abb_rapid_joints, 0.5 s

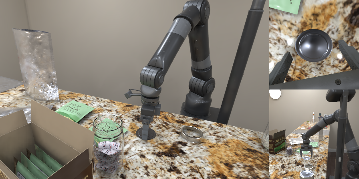R joints -50 20 18 111 -8 50 65, 259 459 25, 0 0 -100, 13 -99 0, 100. Camera 140 1046 453, 27 -88 -40, -95 -32 6
MoveAbsJ [-50.1,19.6,18.4,111.2,-8.0,50.4,65.1], vmax, fine, tool0;
g_MoveTo 100.4;

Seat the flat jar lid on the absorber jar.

MoveAbsJ [-50.3,20.8,18.1,111.9,-8.6,48.6,65.4], vmax, fine, tool0;
g_MoveTo 69.8;
